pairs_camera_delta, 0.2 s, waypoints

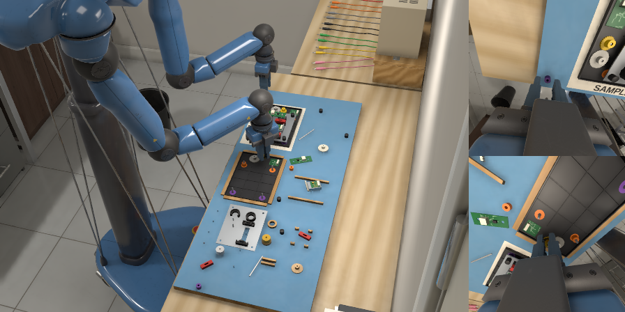R 94 -4 1924, 7 71 70, -89 37 -29, 10. L 115 -258 2189, 6 71 70, -30 68 -67, 26. Base. Camera 1400, -7 -71 -70

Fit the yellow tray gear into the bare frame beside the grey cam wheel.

R: position x=+2 y=+1 z=+0 grip=-3 | L: position x=+0 y=+4 z=+2 rotation rx=+0.3 ry=+0.2 rz=-0.3 | base forward=+0 left=+0 turn_left=+0.0
